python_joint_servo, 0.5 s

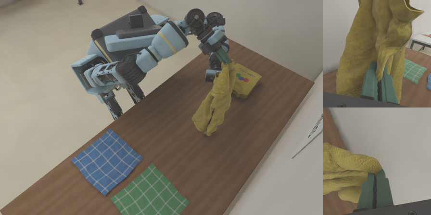R joints 158 0 -74 63 67 -89 -22, 613 47 1285, 82 10 -56, 57 -14 81, 2. L joints 137 58 -107 116 -70 -4 -19, 586 108 1040, 56 -82 -6, -83 -56 -6, 3. Torso joints 318. Base. Camera 879 -669 1903, -39 47 -79, 74 67 4
right.servo_j([2.751, 0.002, -1.286, 1.106, 1.164, -1.558, -0.393])
right.gripper.move(0.002)
left.servo_j([2.390, 1.006, -1.863, 2.022, -1.220, -0.071, -0.325])
left.gripper.move(0.003)
torso.move(0.318)
base.move(0.000, 0.000, 0.000)

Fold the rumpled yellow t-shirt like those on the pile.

right.servo_j([2.753, 0.049, -1.285, 1.157, 1.168, -1.586, -0.419])
right.gripper.move(0.003)
left.servo_j([2.956, 0.895, -2.308, 2.007, -1.112, 0.033, -0.332])
left.gripper.move(0.000)
torso.move(0.316)
